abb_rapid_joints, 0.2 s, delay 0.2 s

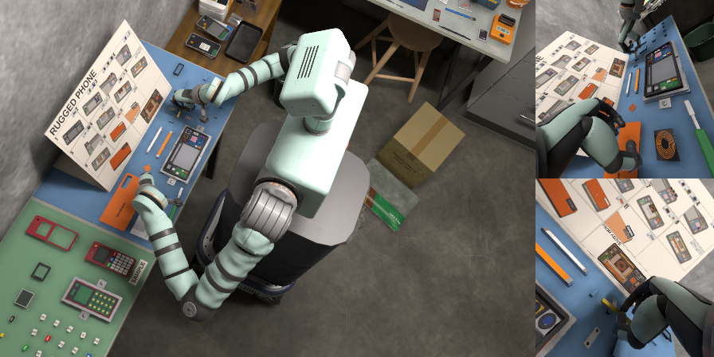R joints 24 32 -48 115 29 -95 90, 425 -118 829, 8 0 -100, 100 0 8, 0, tips 14 31 90, 16 44 92, 6 36 58. L joints 10 48 -23 122 -149 76 150, 375 197 862, 0 0 -100, -65 76 0, 14, tips 14 -21 91, 14 -58 92, 5 -36 62. Torso joints 295. Base. Camera 80 625 2297, -1 -40 -92, -91 -38 17
T_ROB_R: MoveAbsJ [24.1,32.3,-48.0,114.9,29.3,-95.3,89.7], vmax, fine, tool0;
T_ROB_R: g_MoveTo 0.0;
T_ROB_R: Set_thumb [14.2,30.7,90.4];
T_ROB_R: Set_index [15.8,44.4,91.6];
T_ROB_R: Set_middle [5.8,36.4,58.1];
T_ROB_L: MoveAbsJ [10.3,47.9,-23.2,122.2,-149.5,75.5,150.5], vmax, fine, tool0;
T_ROB_L: g_MoveTo 14.1;
T_ROB_L: Set_thumb [14.3,-20.5,90.8];
T_ROB_L: Set_index [14.4,-58.3,91.7];
T_ROB_L: Set_middle [5.3,-36.2,62.2];
Set_torso [294.8];
Set_base [0.0,0.0,0.0];

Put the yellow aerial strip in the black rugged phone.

T_ROB_R: MoveAbsJ [23.5,17.8,-57.5,112.0,15.5,-103.8,98.2], vmax, fine, tool0;
T_ROB_R: Set_thumb [14.5,33.1,89.3];
T_ROB_R: Set_index [15.9,42.6,90.4];
T_ROB_R: Set_middle [5.7,36.3,58.6];
T_ROB_L: MoveAbsJ [10.4,47.9,-23.1,122.3,-149.5,75.6,150.6], vmax, fine, tool0;
T_ROB_L: g_MoveTo 14.3;
T_ROB_L: Set_thumb [14.3,-20.4,90.8];
T_ROB_L: Set_index [14.5,-57.6,91.7];
T_ROB_L: Set_middle [5.3,-36.2,62.3];
